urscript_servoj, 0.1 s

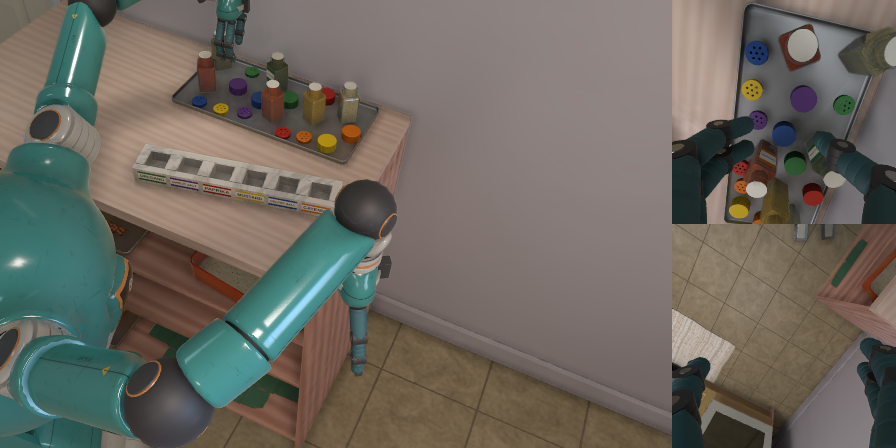R joints 157 72 -104 80 -56 105 129, 509 -252 1150, 0 0 -100, 0 100 0, 126, tips 0 -75 146, 12 74 147, -12 74 147. L joints 139 110 -99 78 -78 105 60, 426 582 1036, 0 0 -100, 45 89 0, 52, tips 0 35 145, 12 -34 146, -12 -34 146. Torso joints 386. Base. Camera 332 -732 1947, 19 62 -76, 98 -20 8
servoj([2.7439, 1.2523, -1.8235, 1.3948, -0.9776, 1.8273, 2.2447]) # right
rq_move(0) # right
set_thumb([0.000, -0.075, 0.146]) # right
set_index([0.012, 0.074, 0.147]) # right
set_middle([-0.012, 0.074, 0.147]) # right
servoj([2.4184, 1.9150, -1.7223, 1.3648, -1.3590, 1.8397, 1.0502]) # left
rq_move(149) # left
set_thumb([0.000, 0.035, 0.145]) # left
set_index([0.012, -0.034, 0.146]) # left
set_middle([-0.012, -0.034, 0.146]) # left
set_torso([0.386])
set_base([0.000, 0.000, 0.0000])

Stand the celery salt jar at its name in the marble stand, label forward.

servoj([2.3532, 1.9029, -1.7198, 1.1625, -1.3984, 1.8115, 1.1728]) # left
rq_move(144) # left
set_thumb([0.000, 0.036, 0.146]) # left
set_index([0.012, -0.035, 0.147]) # left
set_middle([-0.012, -0.035, 0.147]) # left
set_base([0.000, 0.000, 0.0001])
